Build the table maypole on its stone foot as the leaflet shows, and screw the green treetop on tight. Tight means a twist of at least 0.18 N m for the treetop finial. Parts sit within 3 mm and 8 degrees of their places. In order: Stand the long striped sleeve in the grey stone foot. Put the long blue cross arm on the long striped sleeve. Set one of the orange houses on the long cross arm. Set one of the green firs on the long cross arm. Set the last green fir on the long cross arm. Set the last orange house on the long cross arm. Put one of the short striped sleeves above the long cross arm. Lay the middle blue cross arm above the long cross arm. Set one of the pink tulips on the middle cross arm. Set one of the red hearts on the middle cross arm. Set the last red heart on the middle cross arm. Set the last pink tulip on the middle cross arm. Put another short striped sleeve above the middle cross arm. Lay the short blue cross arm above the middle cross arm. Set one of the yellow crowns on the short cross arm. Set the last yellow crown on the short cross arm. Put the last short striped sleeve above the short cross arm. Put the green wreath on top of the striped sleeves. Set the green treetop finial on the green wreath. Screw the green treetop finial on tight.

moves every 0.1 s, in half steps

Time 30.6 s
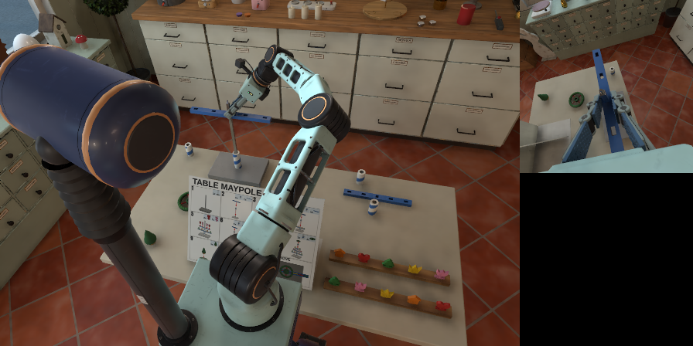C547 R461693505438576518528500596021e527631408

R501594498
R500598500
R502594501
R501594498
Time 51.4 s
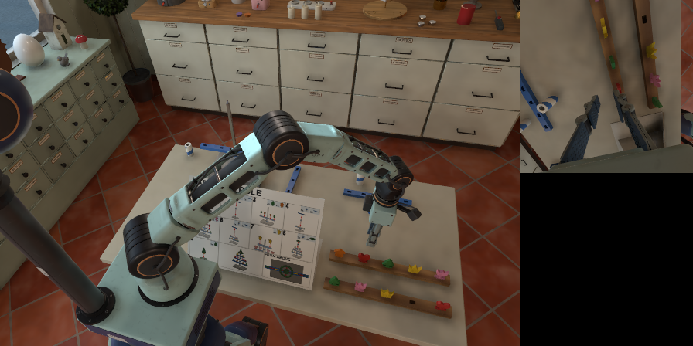C547 R569742400495600501471499404032e503621381

R567536433498500492500
R547552451
R526562476
R509560493499500497500
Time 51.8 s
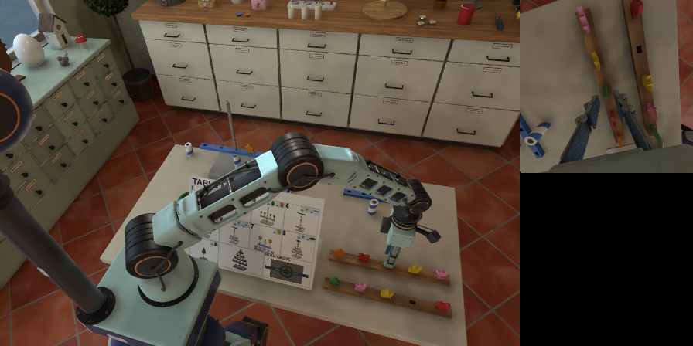C547 R579750390498600500471499404032e510632377

R503550499
R500526500
R500508500
hold
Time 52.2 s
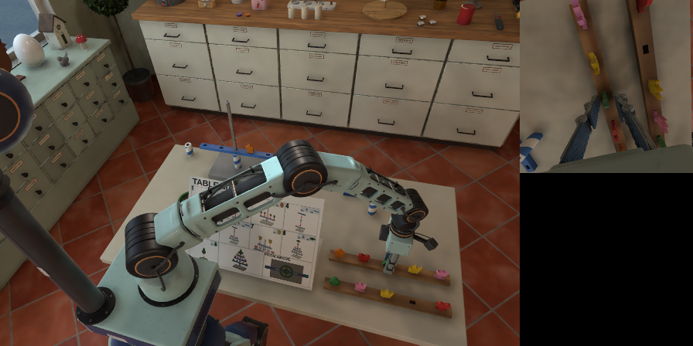C547 R580759389499600500471499404032e511636377

hold
R500500500500500500468
hold
hold
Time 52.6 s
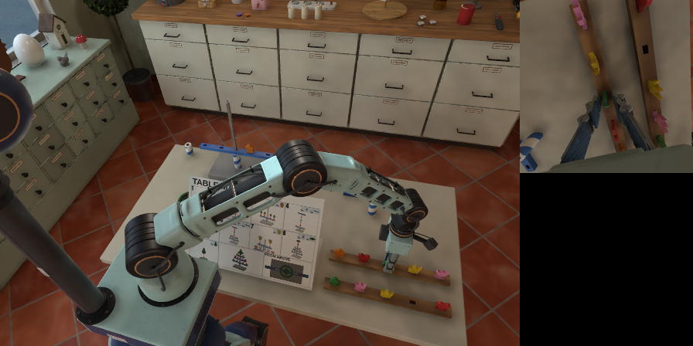C547 R580759389499600500471500404026e511636377

hold
hold
hold
R500496500
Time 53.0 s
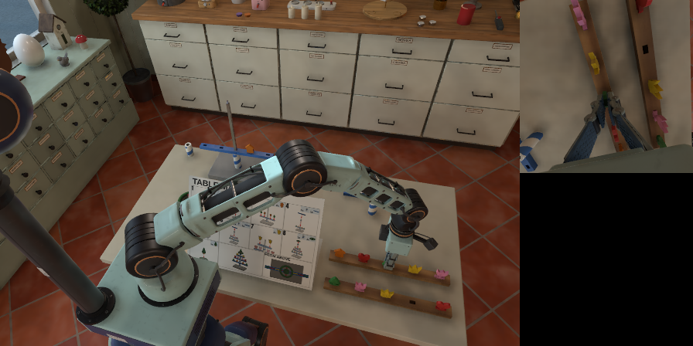C547 R580759389499600500471500404007e511636377

R499478502
R497458505500498500500
R485452526500486500500
R472454548499474502500
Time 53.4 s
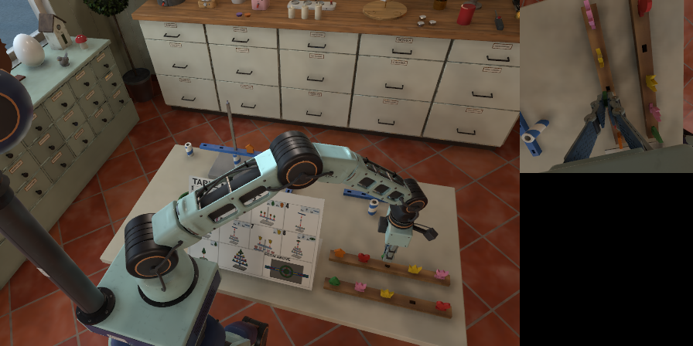C547 R578750393499600500478500402007e509630378

R459462566498466503500
R451472571500464504500e478472517
R446480573500462504500
R447482571501462503500
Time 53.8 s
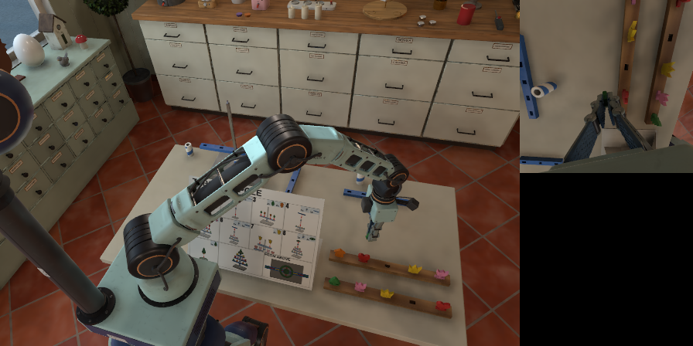C547 R567744408497600499505499400007e503623382

R443482569501462503500
R440484567501462503500
R438486563501462503500
R435486559499462502500
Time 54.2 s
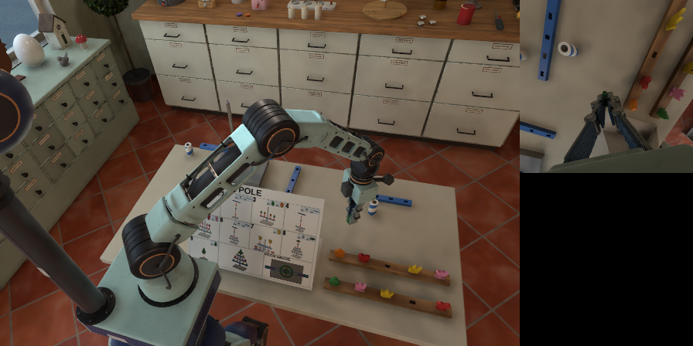C547 R556741421496600499531500405007e497617388

R434486554499462502500
R430486552499462502500
R427488550501462503500
R426488547502462501500
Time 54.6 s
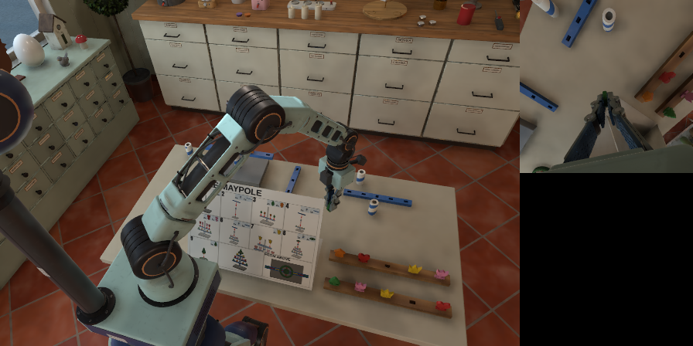C547 R540738433496600497557500418007e490612392

R428488544500462500500
R426488543500462500500
R424488543500460500500
R426488540500462500500
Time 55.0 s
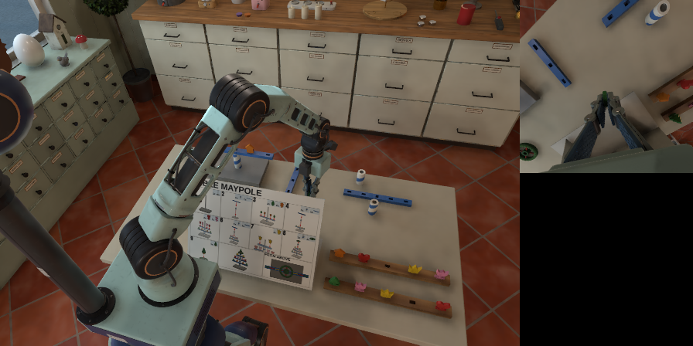C547 R524736442498600497578500438007e483606395

R425488542501462503500
R426490540501464503500
R425490537500464500500
R421490540500462500500
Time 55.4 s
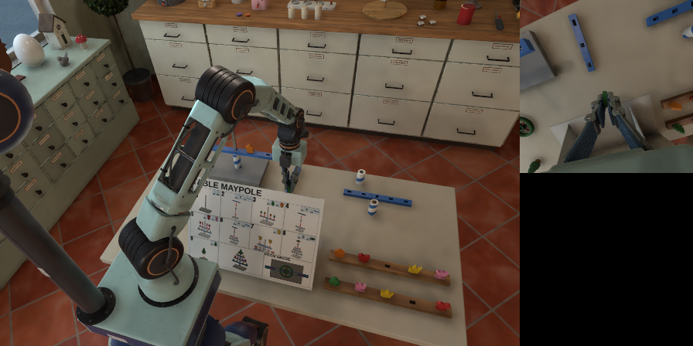C547 R506733452498600496594500466007e476603397

R421490540502460501500e477488507
R424488539502460501500e480490507
R423488536502462501500e478492510
R422488538502462501500e476494514
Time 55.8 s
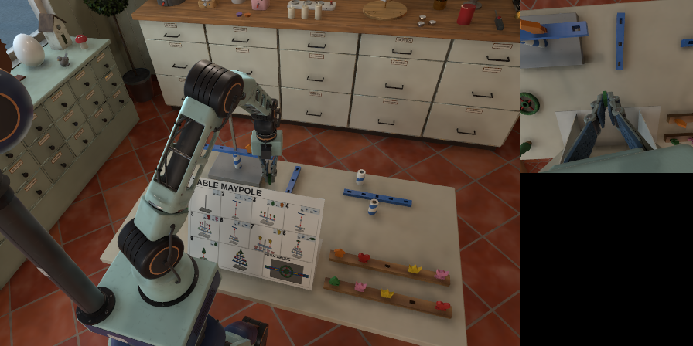C547 R489730460499600497600501495007e471601400

R421490540500462500500e475496515
R423490541500462500500
R424490539502462501500
R425488537502462501500
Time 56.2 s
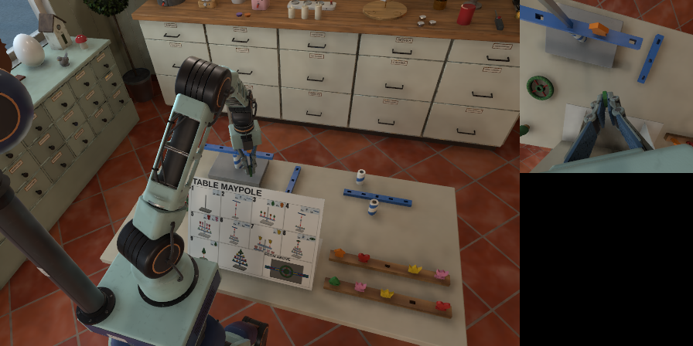C547 R474728468500600498598501521007e465600404

R424488539502462501500
R424488543502462501500
R425488544502462501500
R428488544500462500500
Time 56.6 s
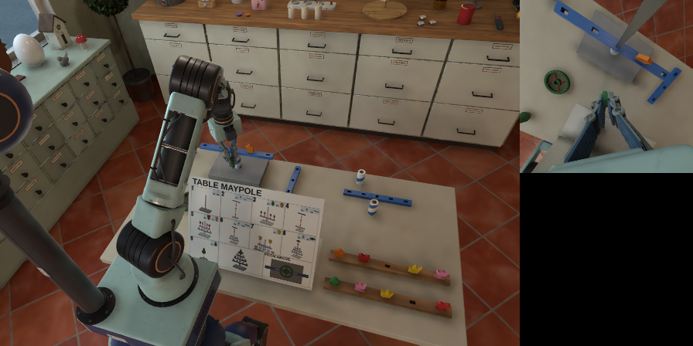C547 R458725477500600498588501548007e461601408

R428488548500462500500
R430488552502462501500
R435490555502462501500
R440488560502460501500
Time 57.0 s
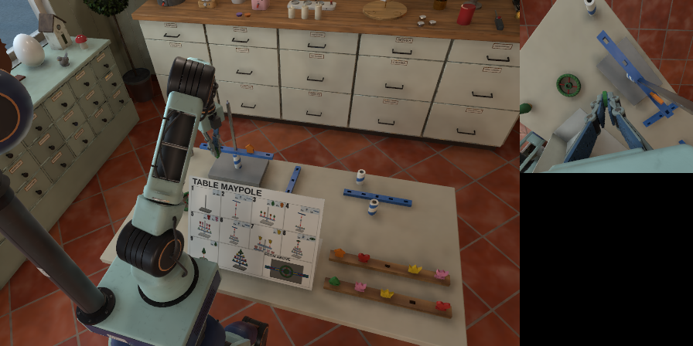C547 R441723490500600499568501574007e456606415

R446490565502462501500
R453490568502462501500
R459490571502462501500
R462492573502462501500
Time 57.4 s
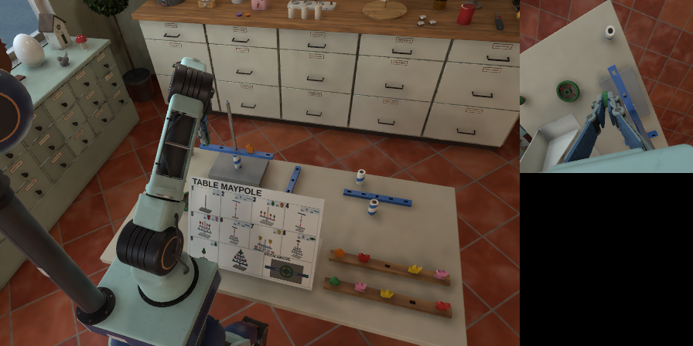C547 R431720505499600499544501590007e452615425

R470506568502466501500
R477524556503474499500
R488540532503486499500
R496542511
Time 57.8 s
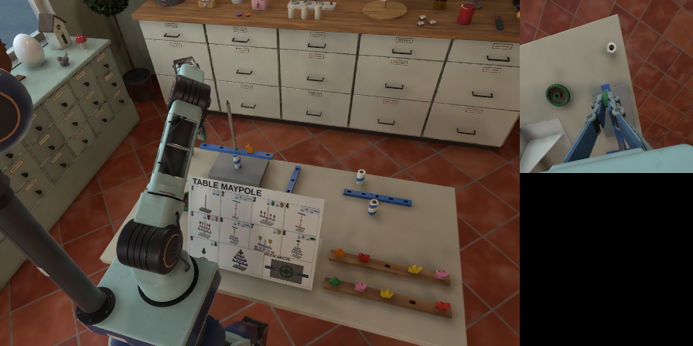C547 R427725514500600499529501596007e448627434

R502528501
hold
R500500500500500500500
hold
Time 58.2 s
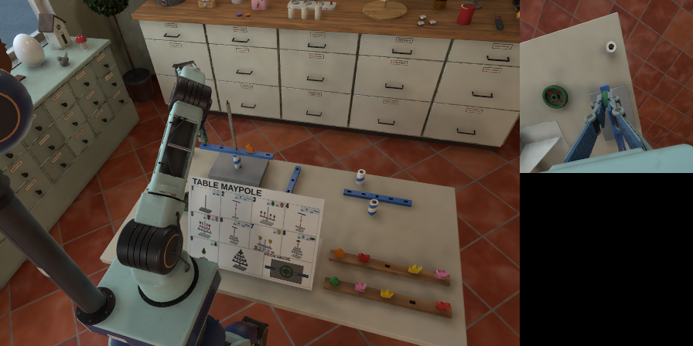C547 R427728515500600500528501596007e448629434

hold
R501504498501498498500
R501508498
R500514500e504510505
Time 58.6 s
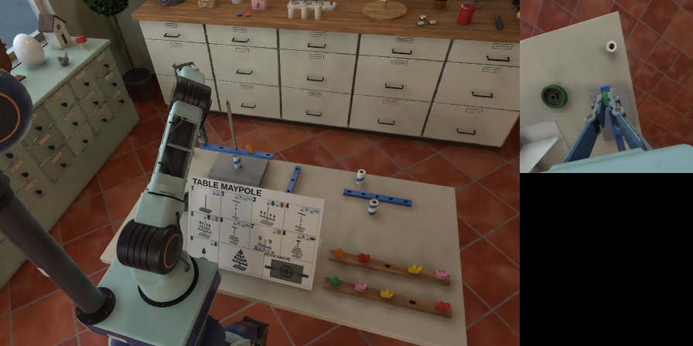C547 R427730514500600500528500596007e448629434

R500518500e503512506
R502518501e501510505
R500516500e500508504
R500512500e501506503
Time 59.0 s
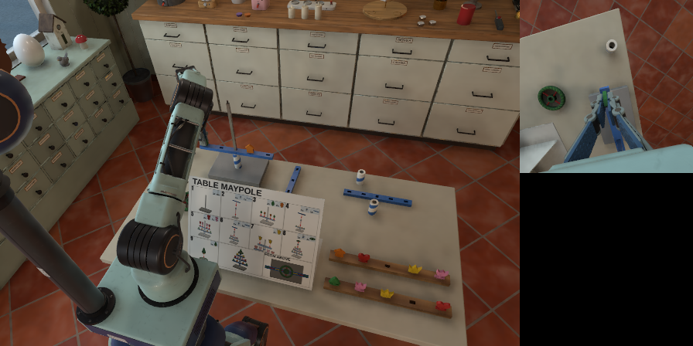C547 R427733514500600500528500596007e448631435

Re499502502
hold
hold
R500500500498500499519
hold
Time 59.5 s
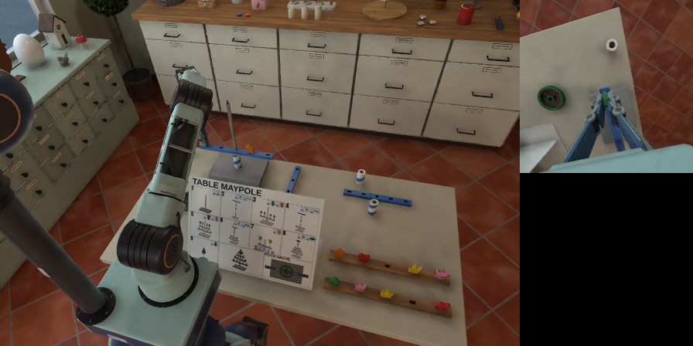C547 R427734514501600499528500596008e448631435

hold
hold
R500494500
R500476500
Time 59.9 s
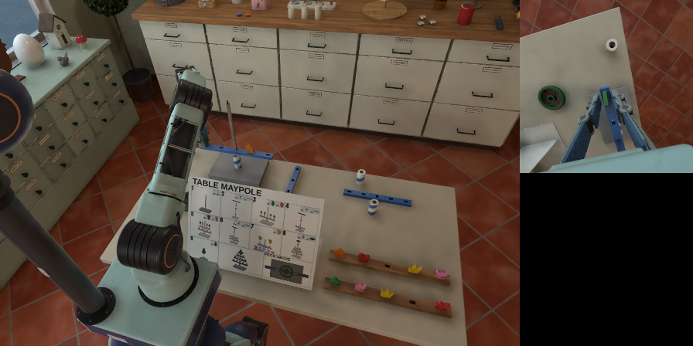C547 R427733514501600499528501596026e448631435

R500454500
R498446499
R498452499
R500474500
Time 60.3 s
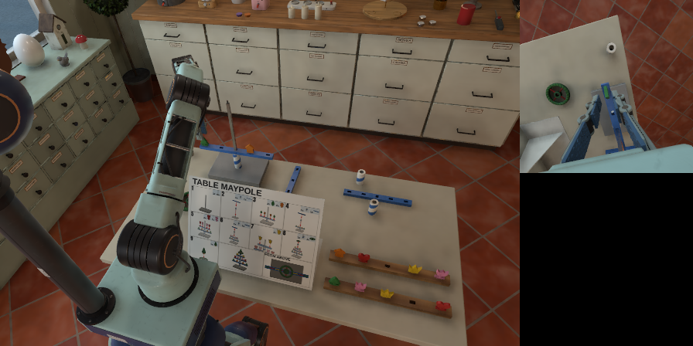C547 R427722514501600499528500596026e447627433

hold
hold
hold
R512496479501510498500
R525490457499520497500
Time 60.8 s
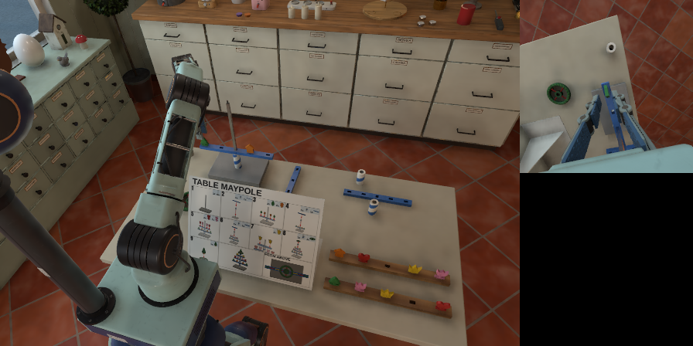C547 R427722514501600499528501596026e448625432

R535484437498530496500
R540484428496536495500e526442455
R542488425496538495500e525446454
R543494426495536497500e517452455
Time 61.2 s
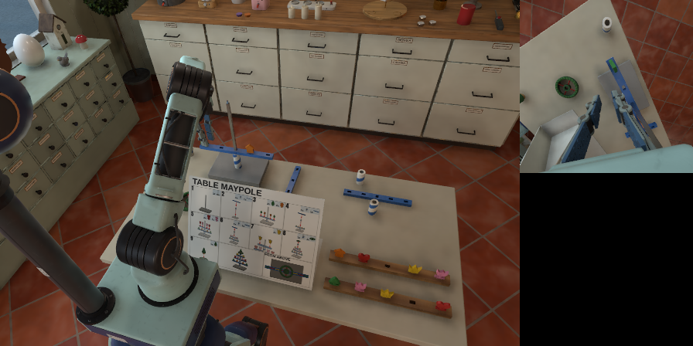C547 R436719498504600497553500585026e453612422

R547498428495538497500
R551498433495538497500
R555500437495538497500
R558504441495538497500
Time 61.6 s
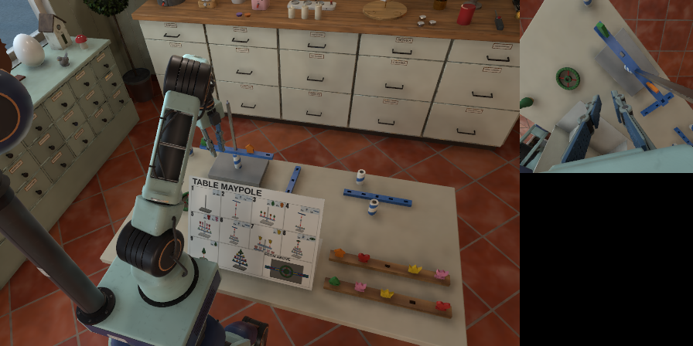C547 R447718483505600493575501566026e455603413

R562506446495538497500
R567506449495538497503
R567506453495536497500
R569506453494538499500
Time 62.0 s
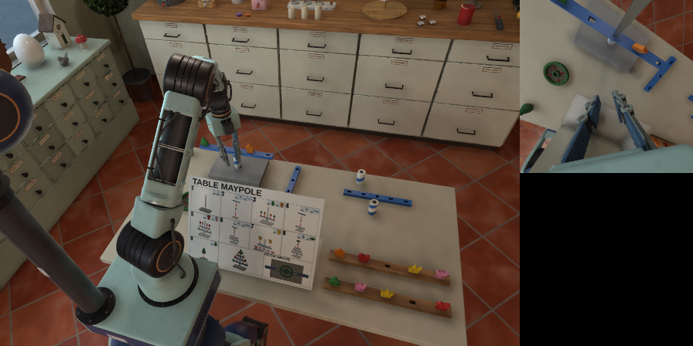C547 R461720472505599489590500543029e458600407

R568506454494538499500
R567508456494536499500
R569508457494536499500
R570508455494538499500
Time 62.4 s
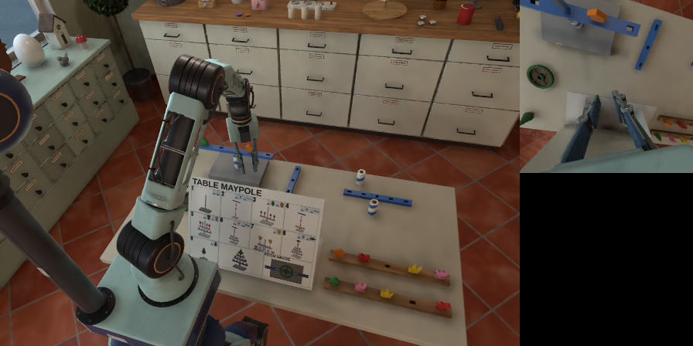C547 R476721462502599484599501516029e463599404

R570510455494538499503
R570510455494538499500
R572510456496538500500e536510486
R569508457496536500500
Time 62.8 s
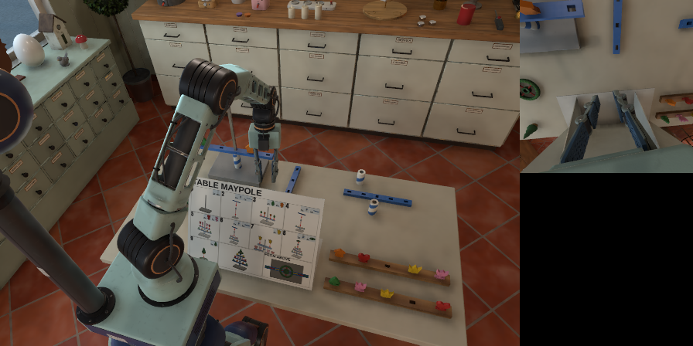C547 R489723454497598480599501490032e469601401

R569510457495536501500
R569510457495538501500
R569510457495538501500
R570510455496538500500
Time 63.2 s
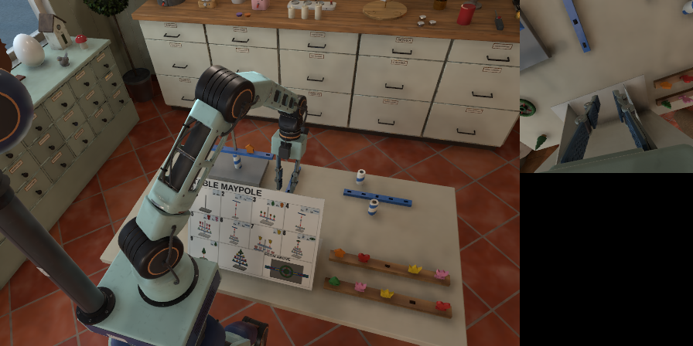C547 R505725444490597478592501462032e477604399

R568510454495536501500
R568510454496538502503
R567510453496538502500
R568510452496538502500
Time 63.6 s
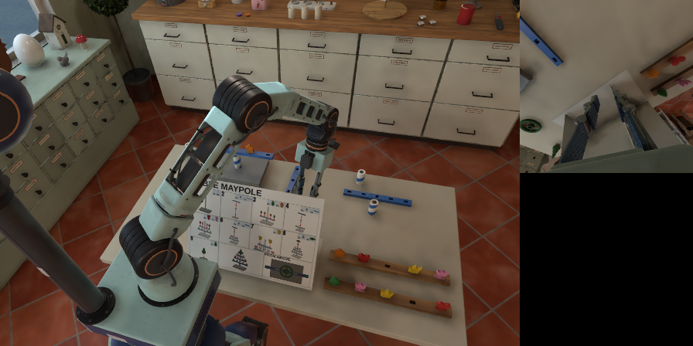C547 R520727434482596479578500437034e485609396

R561512452496536502500
R559512447496536502500
R556512444498536503500
R551512440498538503500
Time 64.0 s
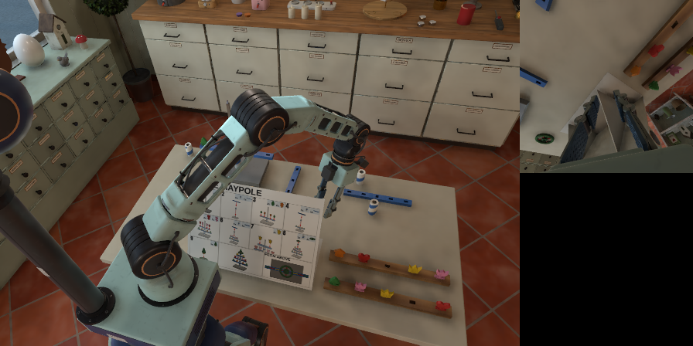C547 R534730421473595483554500416035e493614391

R542514436498538503500
R532516433498538503500
R524516428498538503500
R516518426498538503500e521502452
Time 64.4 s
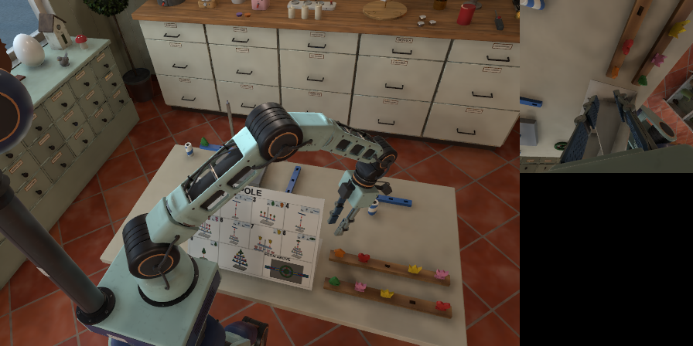C547 R542733407466594490528500404035e499617383

R506520427500536504500
R498522427500538504500
R492524426500538504500
R489524428500536504500
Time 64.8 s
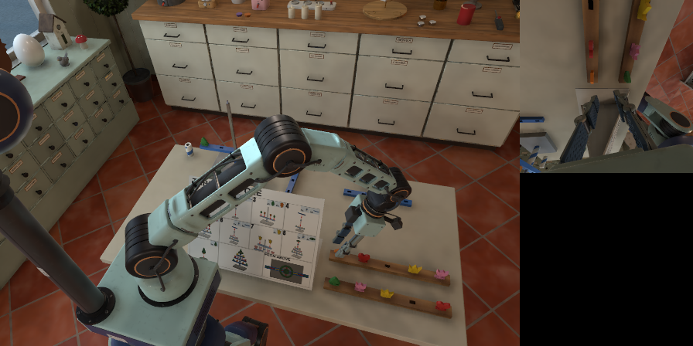C547 R542738391462592500500500400035e503617373

R484532428500538504500
R485540435500536504500
R488554453501526503500
R493564473501514503500
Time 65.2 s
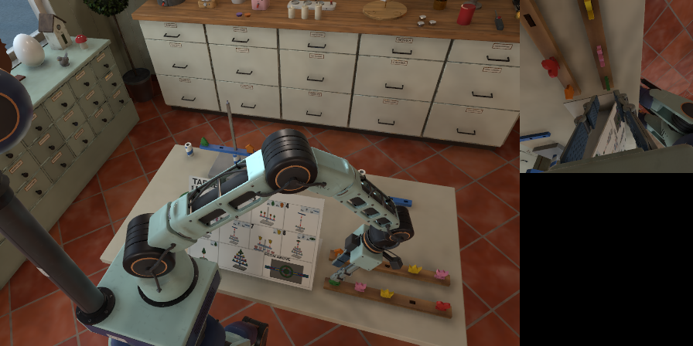C547 R538747377460591511474500403035e506619364

R497560489
R500550496498502499500
R500528500
hold
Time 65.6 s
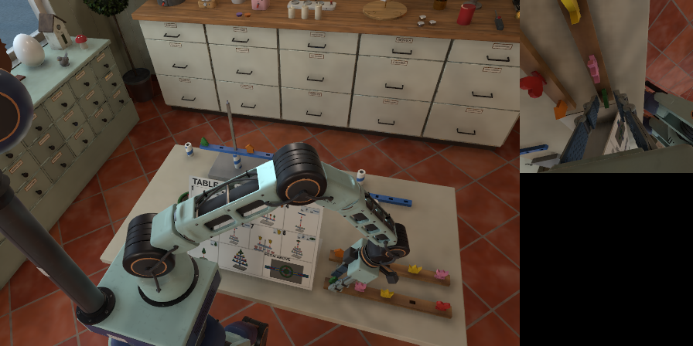C547 R538758376460591511472499404035e510626364

hold
hold
hold
R500500500500500500465
hold
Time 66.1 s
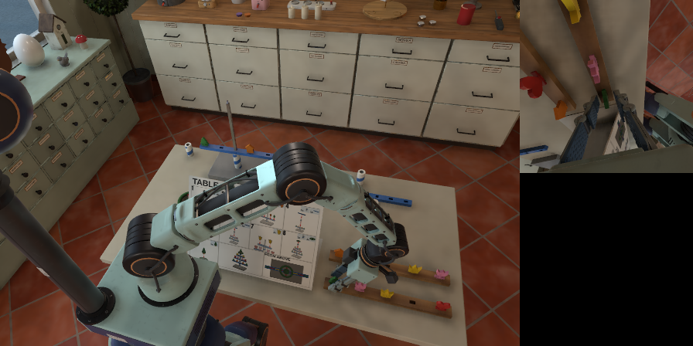C547 R538758376460591511472499404035e509626364

hold
hold
hold
hold
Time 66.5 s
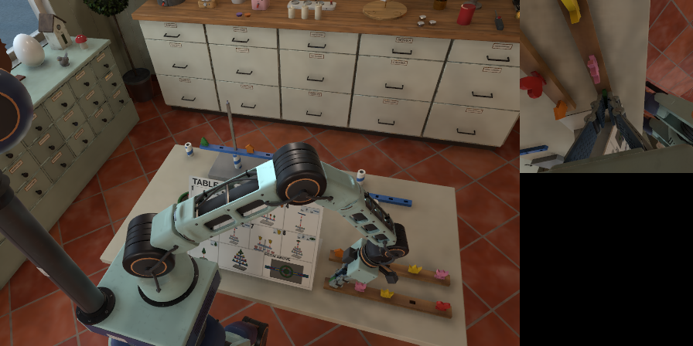C547 R538758376460591511472499404007e509626364

R502496501
R502478501
R501458505
R505444531
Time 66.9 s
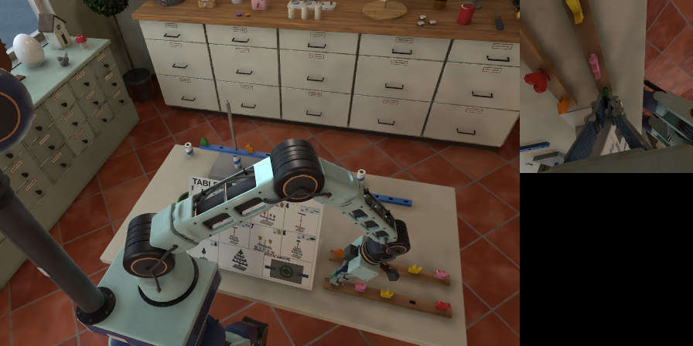C547 R538754376460591511472500404007e508623364

R511440560
R517448586
R517456598502498501500
R512464602
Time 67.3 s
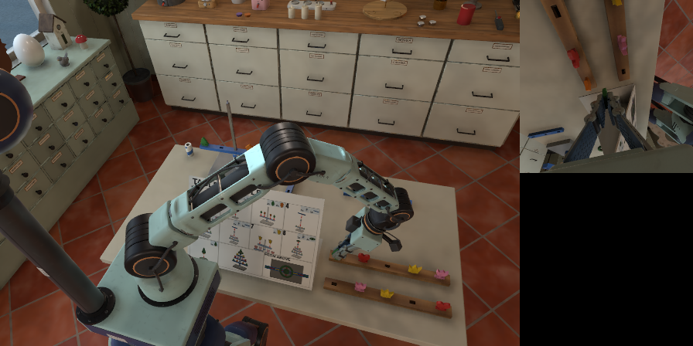C547 R541741393460591511472499404007e504619372

R506470605
R492474609
R479476608
R465476603
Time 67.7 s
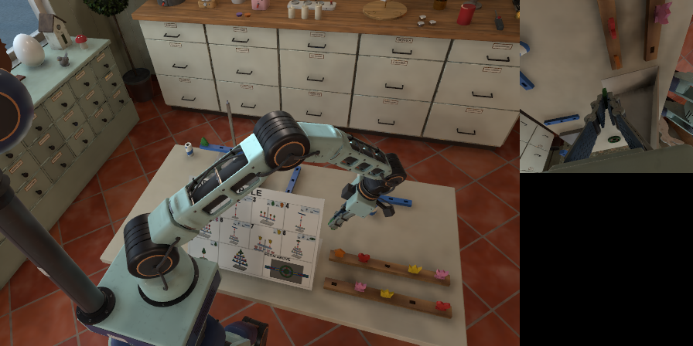C547 R541736413460591511473499404007e501620382

R456478599
R449478595e476488533
R444480595
R441480593502500501500
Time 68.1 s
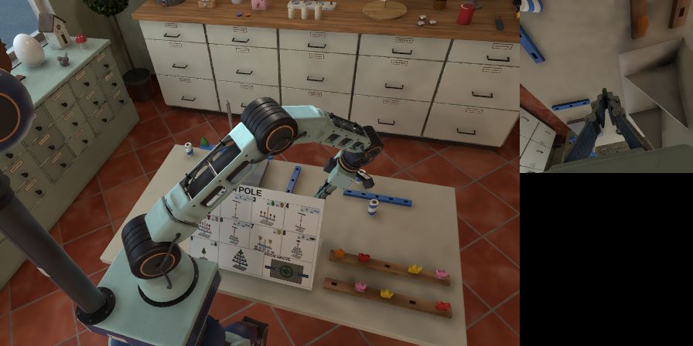C547 R531731435460591511473500404007e496617391

R440480590
R440480590
R440480590
R438480594
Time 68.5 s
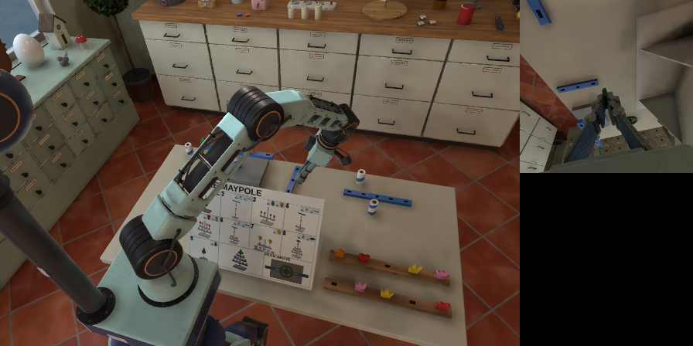C547 R516726457460591511473500404007e489616399

R440480590500502500500
R439482589
R439482589
R440482590
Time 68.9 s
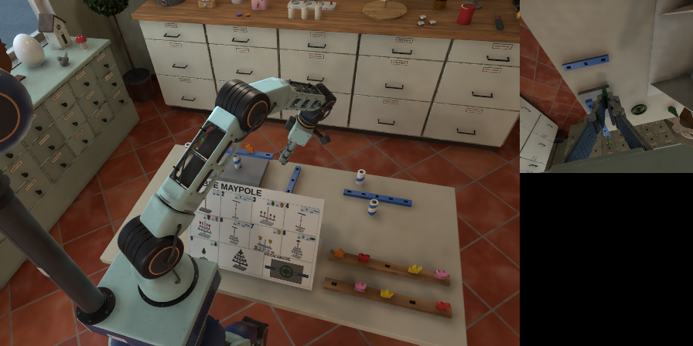C547 R505723475460591511472499404007e482617409

R440484590
R446498580
R456516563
R477534535
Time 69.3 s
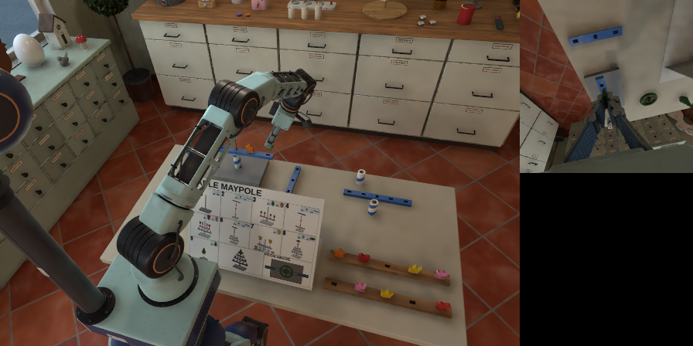C547 R492722494460591510472499404007e477624418

R493542512
R500528500
hold
hold
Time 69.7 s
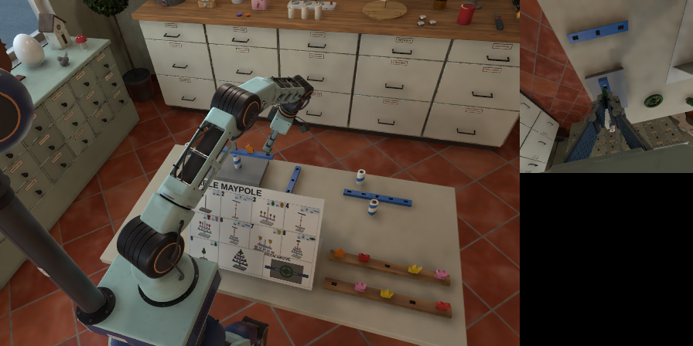C547 R491728496460591511472499404007e477627420

R499504497499502497500
R499510497
R500514500
R500518500
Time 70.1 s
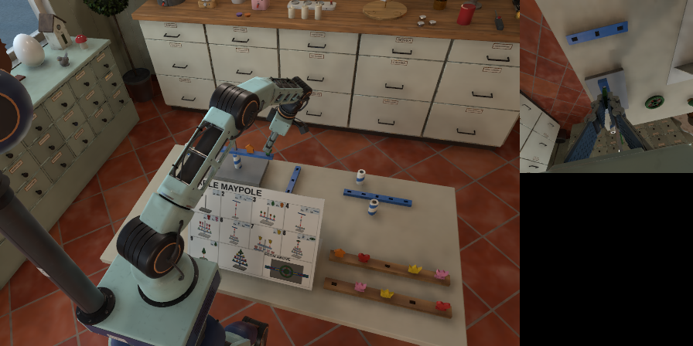C547 R491729495461591511471500404007e477626420

R500518500
R501516498
R501510498
R500504500
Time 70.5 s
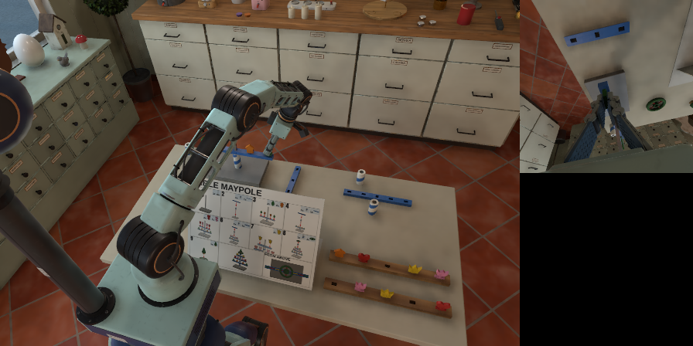C547 R491733495461591511471499404007e477628420

hold
hold
hold
R500500500500500500519
hold
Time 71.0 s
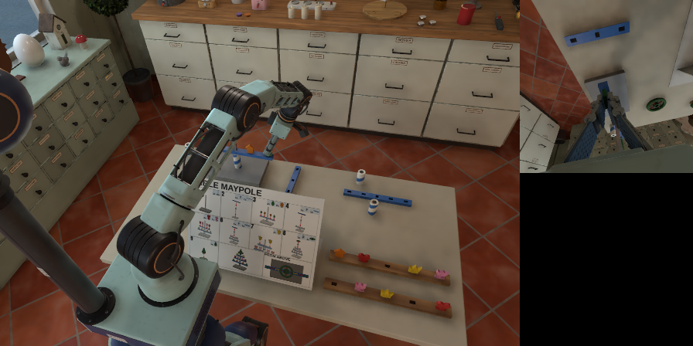C547 R491733495461591511471499404009e477628420

hold
hold
hold
hold
R505488499
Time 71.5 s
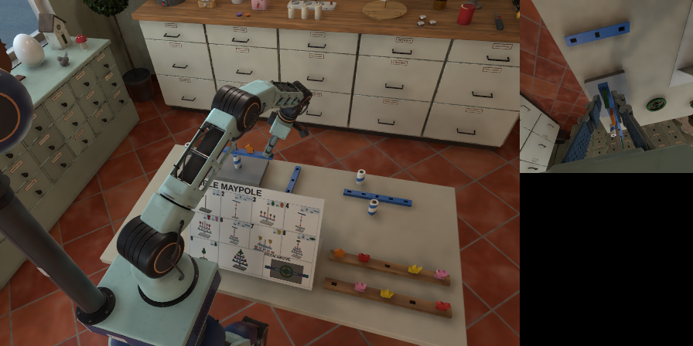C547 R491733495461591511471499404026e477628420

R515468495
R520452493
R520452493
R515466495
